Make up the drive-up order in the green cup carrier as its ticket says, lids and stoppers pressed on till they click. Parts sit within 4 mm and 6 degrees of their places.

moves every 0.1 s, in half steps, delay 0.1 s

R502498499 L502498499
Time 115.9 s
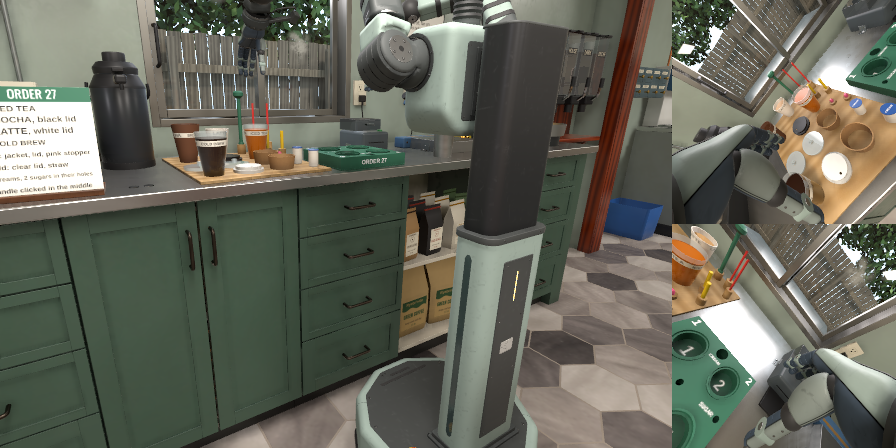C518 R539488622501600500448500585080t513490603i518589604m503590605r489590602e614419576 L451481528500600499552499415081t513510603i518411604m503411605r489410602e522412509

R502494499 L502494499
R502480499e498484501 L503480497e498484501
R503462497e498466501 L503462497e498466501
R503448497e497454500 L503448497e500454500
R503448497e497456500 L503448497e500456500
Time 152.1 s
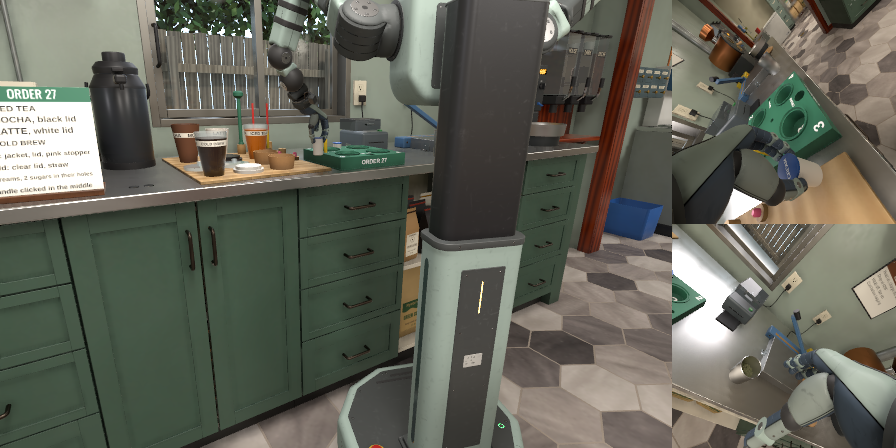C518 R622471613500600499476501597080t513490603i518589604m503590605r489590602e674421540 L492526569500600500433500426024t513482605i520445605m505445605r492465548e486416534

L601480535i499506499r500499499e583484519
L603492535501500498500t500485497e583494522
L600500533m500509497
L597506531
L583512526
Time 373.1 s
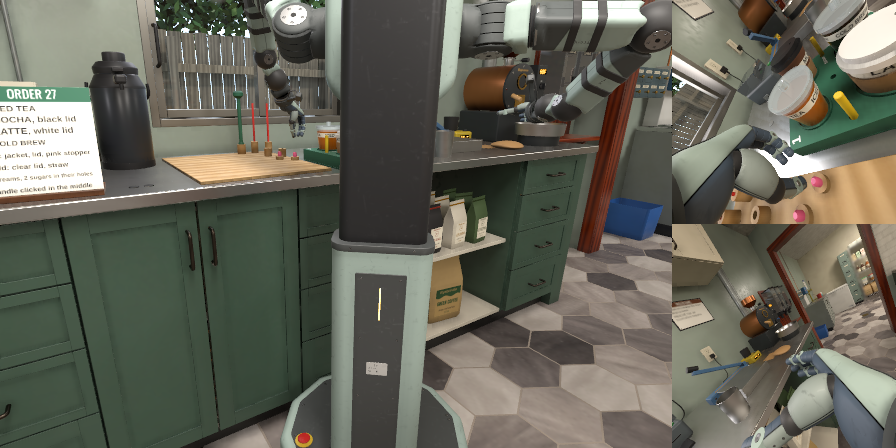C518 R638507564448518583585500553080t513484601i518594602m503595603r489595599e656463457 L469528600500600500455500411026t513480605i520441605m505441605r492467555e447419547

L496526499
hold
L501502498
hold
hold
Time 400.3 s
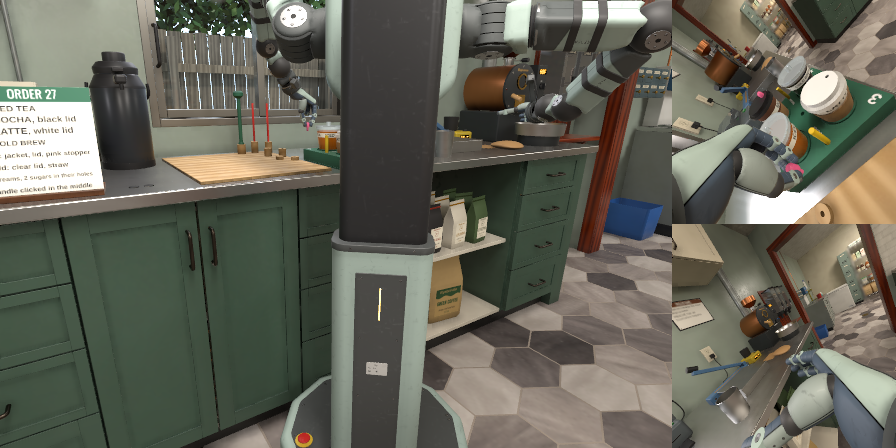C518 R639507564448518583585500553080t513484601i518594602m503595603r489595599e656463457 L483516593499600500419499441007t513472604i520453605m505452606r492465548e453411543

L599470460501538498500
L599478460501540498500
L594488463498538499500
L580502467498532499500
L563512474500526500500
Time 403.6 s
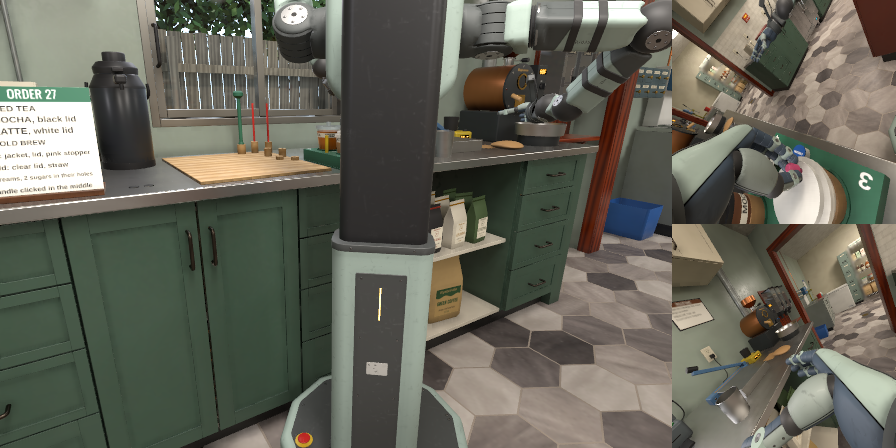C518 R639507564448518583585500553080t513484601i518594602m503595603r489595599e656463457 L518518580500600500401500486006t512472604i520454605m505452605r491464547e473410550

L499506497
L497504497
L499500497502500501500
hold
hold
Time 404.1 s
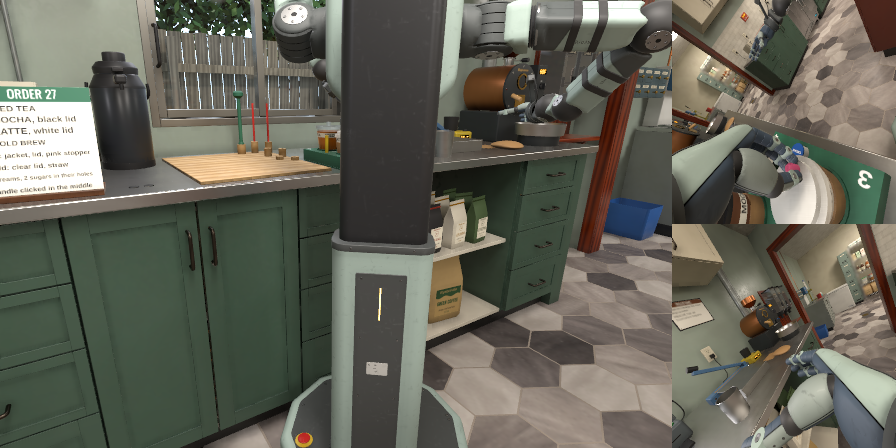C518 R639507564448518583585500553080t513484601i518594602m503595603r489595599e656463457 L518520579499600503401500486006t512471604i520454605m505452605r491464547e473411551

Lt500493498i500503499m500504498
Lt500497500i500501500m500502500
Lt500501500i500499500m500499500
hold
L496500499i500499500
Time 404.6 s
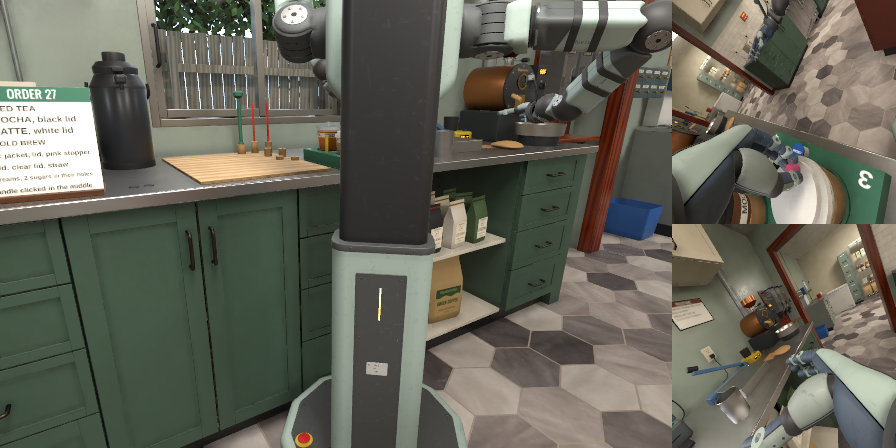C518 R639507564448518583585500553080t513484601i518594602m503595603r489595599e656463457 L518520579499600503401500486008t512473605i520453605m505451606r491464547e473411551

Lt500501500i500499500m500499500
Lt500503500i500496500m500497500
Lt500507500i500491500m500492500r500501502
Lt500505500i500492500m500493500r500501504
Lt500502500m500496500r500500505
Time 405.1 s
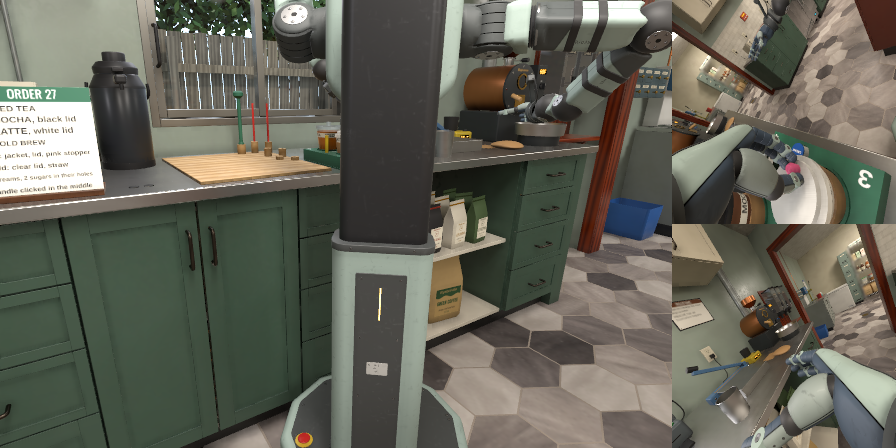C518 R639507564448518583585500553080t513484601i518594602m503595603r489595599e656463457 L518520579499600503401500486015t512476605i520449605m505447605r491464547e473411551

Lr501501505
Lr501501504
Lr500501504
Lm501500500
hold
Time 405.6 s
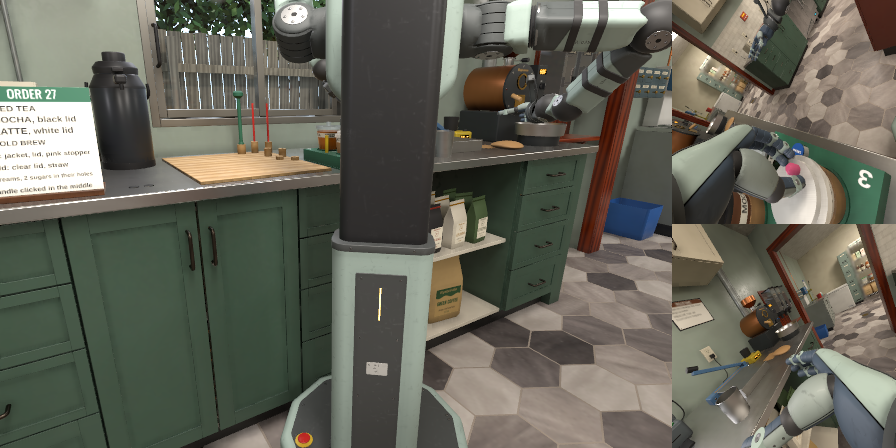C518 R639507564448518583585500553080t513484601i518594602m503595603r489595599e656463457 L518520579499600503401500486022t512478605i520443605m505443605r492466554e473411551

hold
L499496497
L499484497
L496472499
L489472501498500499500
L480482504496500499500
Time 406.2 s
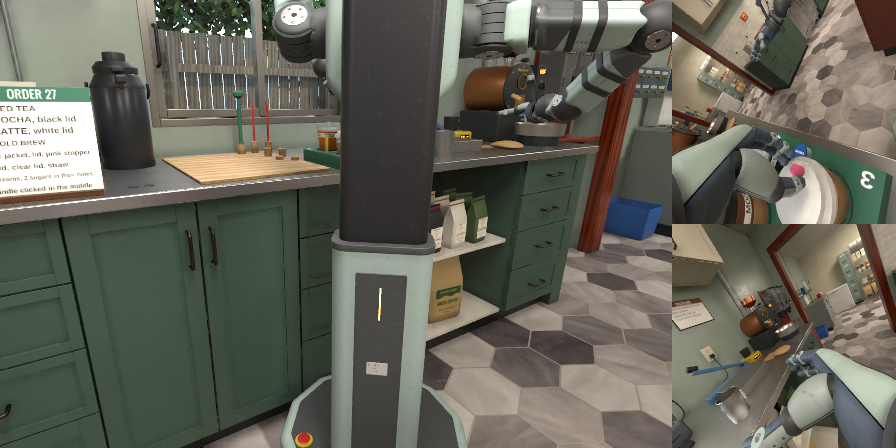C518 R639507564448518583585500553080t513484601i518594602m503595603r489595599e656463457 L518517580499600504401500486022t512478605i520443605m506443605r491466555e473409549

L475492507494500498500
L476500509
L484502505
hold
hold
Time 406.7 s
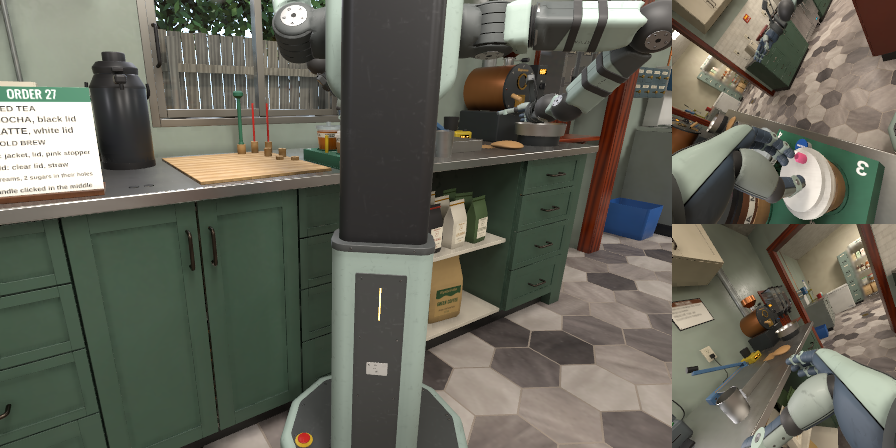C518 R638507564448518583585500553080t513484601i518594602m503595603r489595599e656463457 L514515581500600500401500486022t512478605i520443605m506443605r491466555e470409548

hold
hold
L499506497498500499500
L499512497
L499516497
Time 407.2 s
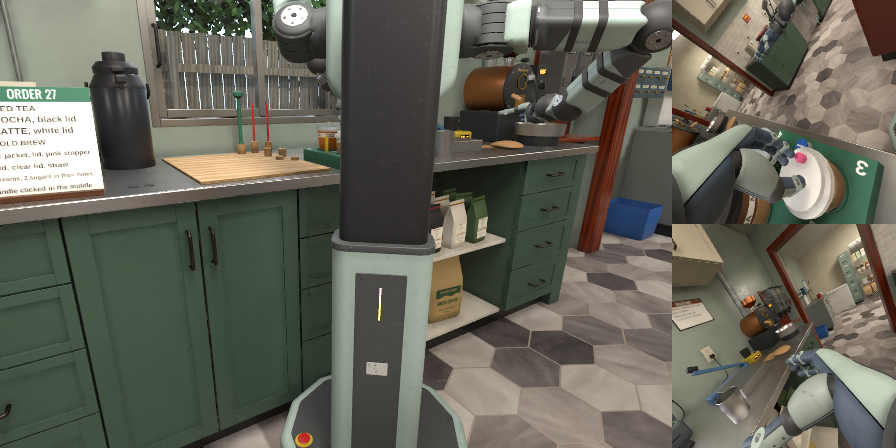C518 R639507564448518583585500553080t513484601i518594602m503595603r489595599e656463457 L514515581500600500401500486022t512478605i520443605m506443605r491466555e470409548

L499518497
L495524496
L492530498
L490534499i501496502
L488540498i501494503
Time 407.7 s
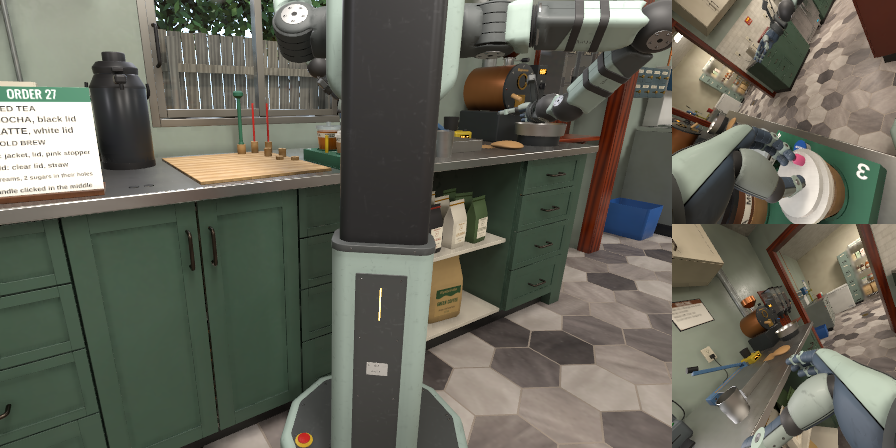C518 R639507564448518583585500553080t513484601i518594602m503595603r489595599e656463457 L515517581502600500401502486020t512478605i519448603m506443605r491466555e469411550

Li501491504
L484538499i501489505
Li502487506
Li502485506
L481534500i502483506
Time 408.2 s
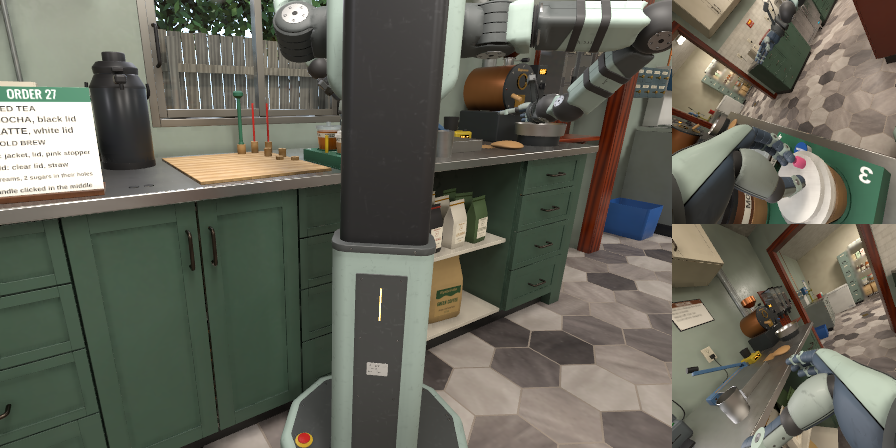C518 R639507563448518583585500553080t513484601i518594602m503595603r489595599e656463457 L516517581503600500401504487018t512478605i519451602m506443605r491466555e469412551

L481520500i502481506
L480500504498496506500i502481505
L465480518498486506500i502483503
L449464534501476504500i501490500
L438452543501470503500i500505499
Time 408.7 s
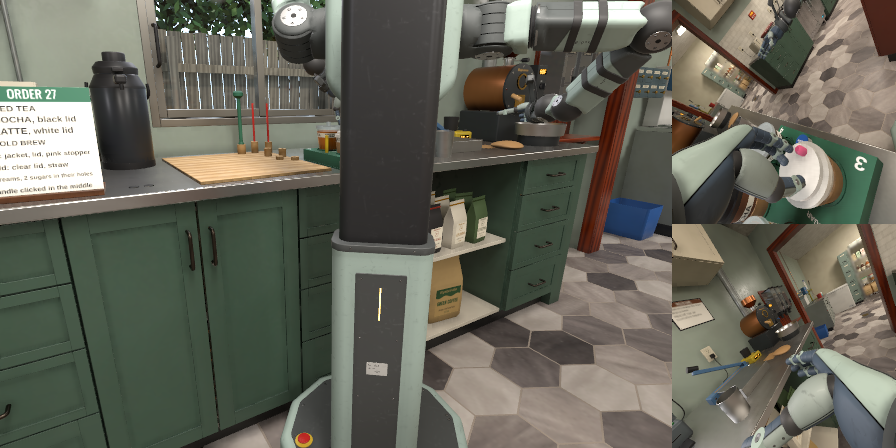C518 R638507565448518583585500553080t513484601i518594602m503595603r489595599e656463457 L510514584501600499402501480028t512478605i521432608m506443605r491466555e467410548

L428456546500466500500i499511498
L423462549500462500500i499511498
L420470552500462500500
L422474555500462500500
L423478555500462500500
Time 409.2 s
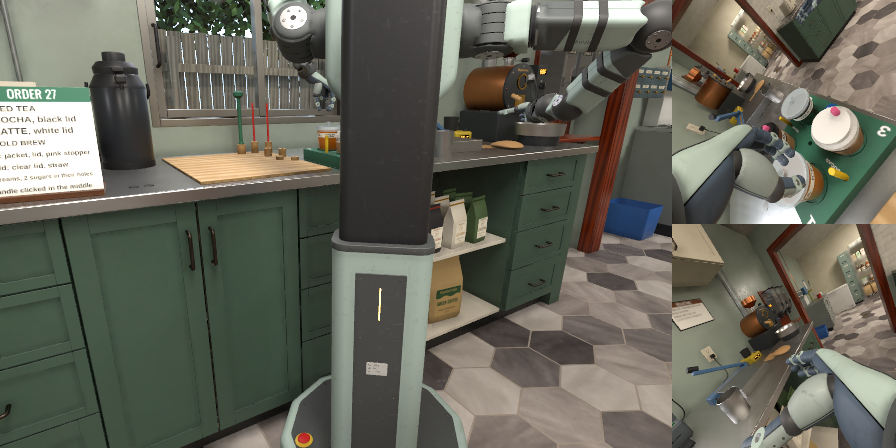C518 R639507564448518583585500553080t513484601i518594602m503595603r489595599e656463457 L492504597501600499413500450023t512478605i520443606m506443605r491466555e459406541

L424478553502464501500
L425480551502464501500
L425480551500462500500
L425482551500462500500
L424484553500462500500
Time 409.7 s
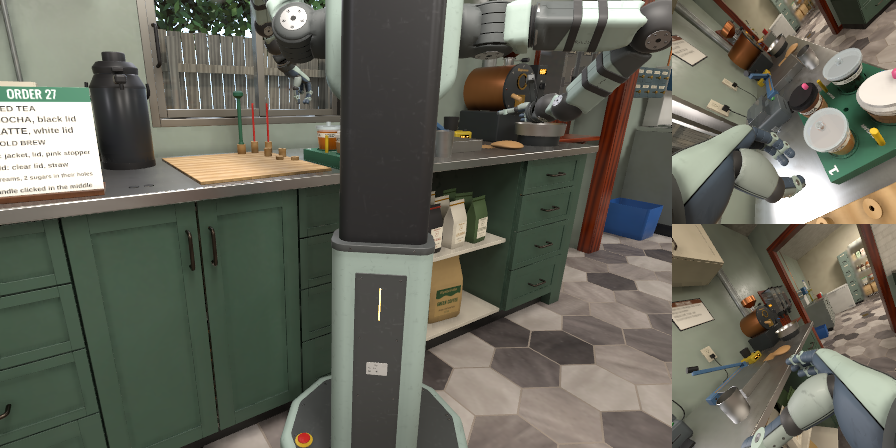C518 R638507564448518583585500553080t513484601i518594602m503595603r489595599e656463457 L473499612501600500435500424022t512478605i520443606m506443605r491466555e453407539

L424486553500462500500
L422486553500462500500
L425486551502464501500
L425486551502464501500
L425488551500462500500
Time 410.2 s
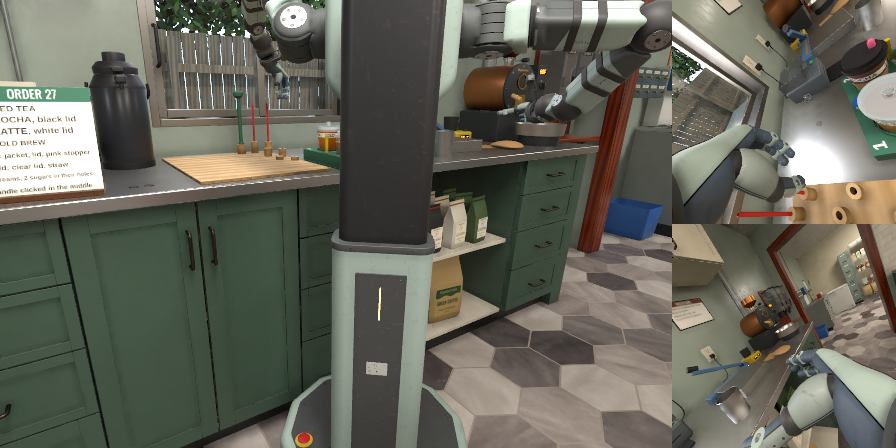C518 R638507564448518583585500553080t513484601i518594602m503595603r489595599e656463457 L453495626501600500464500407022t512478605i520443606m506443605r491466555e450411542

L425490551500462500500
L426490554502462501500
L427492552502464501500
L430494549500466500500
L438498541500470500500
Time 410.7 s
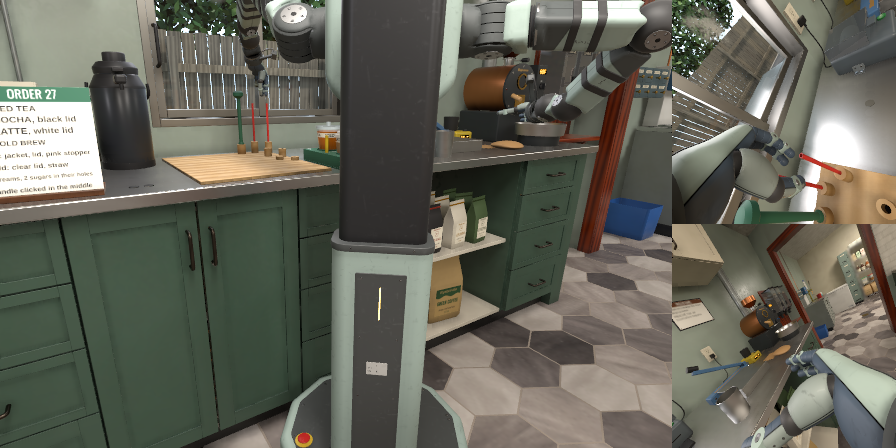C518 R638507564448518583585500553080t513484601i518594602m503595603r489595599e656463457 L434493640501600500497500400022t512478605i520443606m506443605r491466555e448420549

L452500533502476501500
L465504522502482501500
L477508514500488500500
L488506505
hold
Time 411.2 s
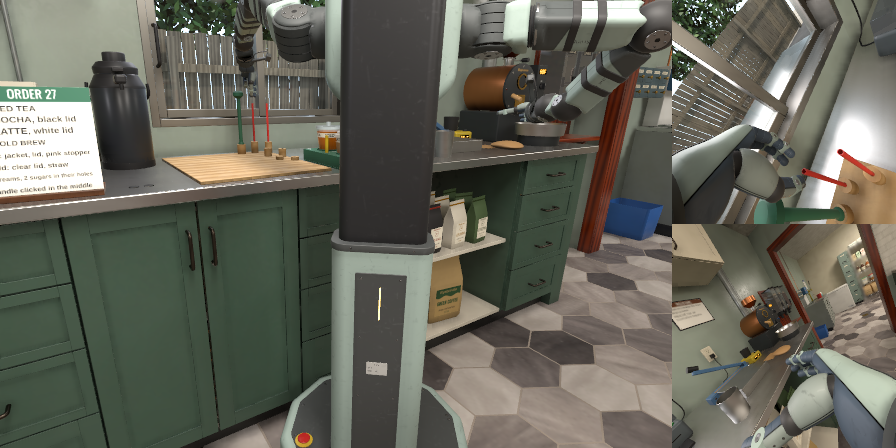C518 R638507564448518583585500553080t513484601i518594602m503595603r489595599e656463457 L424494648501600500514500401022t512478605i520443606m506443605r491466555e448429555

hold
hold
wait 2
L503498499
hold
hold
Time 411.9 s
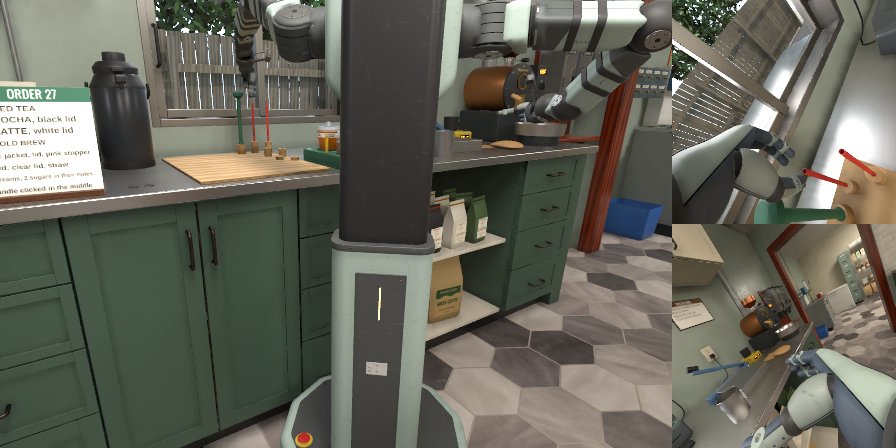C518 R638507564448518583585500553080t513484601i518594602m503595603r489595599e656463457 L424494648501600500514500401022t512478605i520443606m506443605r491466555e448430556

hold
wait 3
L499514496501498503500
L499528496
L499536497
L499536497
